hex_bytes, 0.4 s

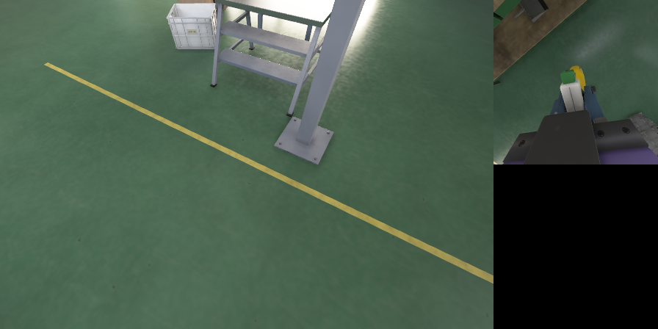R 649 301 -2676, 9 99 -14, -83 -1 -56, 32. Base. Camera 1442, -2 85 53, 100 3 0

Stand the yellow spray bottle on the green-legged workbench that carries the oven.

7FF80F800800800800FFF90D6AA826
